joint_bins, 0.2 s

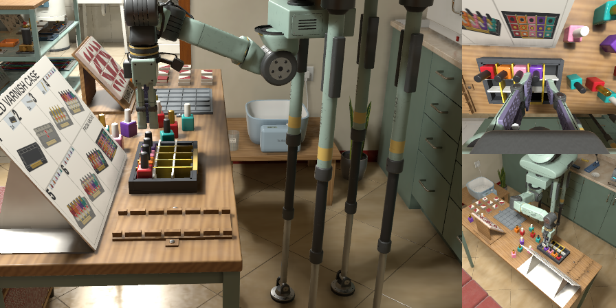R joints 2 113 -81 79 -69 103 -90, 643 360 117, -1 -1 -100, -16 -99 2, 27. Torso joints 573. Base. Camera 737 1594 562, -21 -89 -40, -97 23 1

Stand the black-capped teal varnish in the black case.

148 128 139 154 133 127 124 58 128 128 128 128
